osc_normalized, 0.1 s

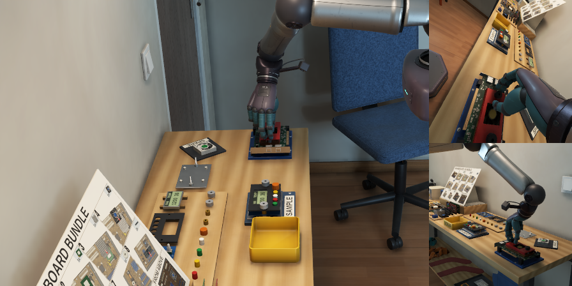R 503 -166 885, 0 -1 -100, 18 98 -1, 29, tips 15 24 124, 24 69 126, 6 68 125, -10 41 66, -22 39 60. Base. Camera 335 1633 1756, 16 -88 -44, -99 -14 -8

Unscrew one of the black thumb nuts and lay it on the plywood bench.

[0.000, 0.000, 0.000, -0.002, -0.002, -0.363, 0.38, 0.000, 0.000, 0.000, 0.000, 0.000, 0.000, 0.000, 0.000, 0.000, 0.000, 0.000, 0.000, 0.000, 0.000, 0.000, 0.000, 0.000, 0.000]
